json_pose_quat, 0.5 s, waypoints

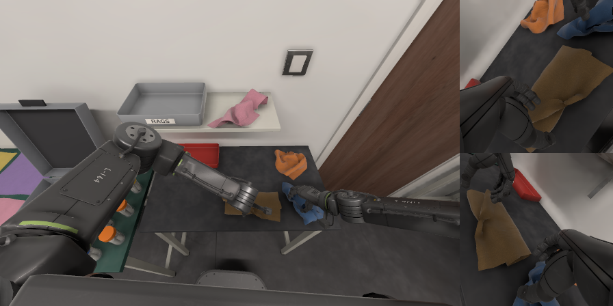R 399 -235 87, 1 13 -99, 81 57 8, 50, tips 13 8 104, 18 70 105, 3 71 105, -11 71 102, -24 72 92. L 379 -43 76, -24 5 -97, -95 18 24, 46, tips 13 -8 105, 18 -68 106, 3 -66 106, -11 -66 102, -23 -68 92. Base. Camera 130 2 709, 63 4 -78, 6 -100 0
{"right": {"position": [0.399, -0.235, 0.087], "rotation": [0.027, -0.458, -0.887, -0.061], "gripper": 0.050, "thumb": [0.013, 0.008, 0.104], "index": [0.018, 0.070, 0.105], "middle": [0.003, 0.071, 0.105], "ring": [-0.011, 0.071, 0.102], "little": [-0.024, 0.072, 0.092]}, "left": {"position": [0.379, -0.043, 0.076], "rotation": [0.076, 0.633, -0.765, -0.094], "gripper": 0.046, "thumb": [0.013, -0.008, 0.105], "index": [0.018, -0.068, 0.106], "middle": [0.003, -0.066, 0.106], "ring": [-0.011, -0.066, 0.102], "little": [-0.023, -0.068, 0.092]}, "base": [0.000, 0.000, 0.000]}

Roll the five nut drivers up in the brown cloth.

{"right": {"gripper": 0.051, "thumb": [0.012, 0.008, 0.104], "index": [0.018, 0.071, 0.105]}, "left": {"position": [0.441, 0.011, 0.067], "rotation": [0.122, 0.592, -0.779, -0.165], "gripper": 0.030, "thumb": [0.013, -0.017, 0.105], "index": [0.018, -0.059, 0.106], "middle": [0.003, -0.059, 0.106], "ring": [-0.011, -0.060, 0.102], "little": [-0.023, -0.062, 0.092]}}
